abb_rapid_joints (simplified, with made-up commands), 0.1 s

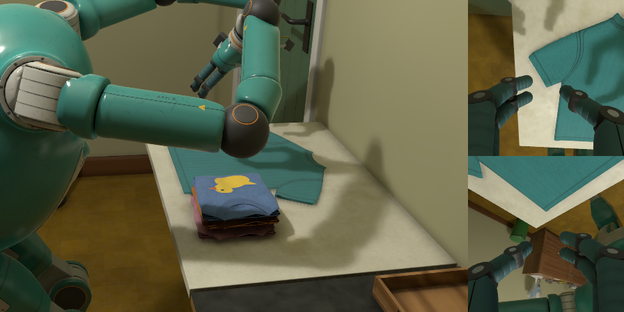R joints 103 43 -41 100 -68 91 35, 417 42 971, -33 52 -79, -70 -70 -17, 34, tips 0 -26 145, 12 25 147, -12 25 147. L joints 122 64 -80 84 -78 92 -42, 586 201 903, 0 1 -100, 2 -100 -1, 33, tips 0 26 145, 12 -25 147, -12 -25 147. Torso joints 354. Base. Camera 135 -1285 1418, 24 88 -41, 97 -23 6
T_ROB_R: MoveAbsJ [102.7,42.7,-40.8,100.0,-67.7,90.6,34.5], v10, fine, tool0;
T_ROB_R: g_MoveTo 33.9;
T_ROB_R: Set_thumb [0.0,-26.0,145.2];
T_ROB_R: Set_index [11.5,25.1,146.9];
T_ROB_R: Set_middle [-11.5,25.1,146.9];
T_ROB_L: MoveAbsJ [122.0,63.7,-80.4,83.8,-78.3,92.0,-41.7], v10, fine, tool0;
T_ROB_L: g_MoveTo 33.3;
T_ROB_L: Set_thumb [0.0,25.8,145.4];
T_ROB_L: Set_index [11.5,-24.5,146.6];
T_ROB_L: Set_middle [-11.5,-24.5,146.6];
Set_torso [353.7];
Set_base [0.0,0.0,0.0];

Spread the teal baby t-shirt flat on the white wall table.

T_ROB_R: MoveAbsJ [110.3,39.4,-47.9,99.4,-68.2,90.0,29.7], v400, fine, tool0;
T_ROB_R: g_MoveTo 34.1;
T_ROB_R: Set_thumb [0.0,-26.3,145.3];
T_ROB_R: Set_index [11.5,24.9,146.9];
T_ROB_R: Set_middle [-11.5,24.9,146.9];
T_ROB_L: MoveAbsJ [121.9,63.7,-80.4,83.9,-78.3,92.0,-41.7], v10, fine, tool0;
T_ROB_L: g_MoveTo 33.5;
T_ROB_L: Set_thumb [0.0,25.7,145.7];
T_ROB_L: Set_index [11.5,-24.9,146.7];
T_ROB_L: Set_middle [-11.5,-24.9,146.7];
Set_base [-0.1,0.1,0.0];
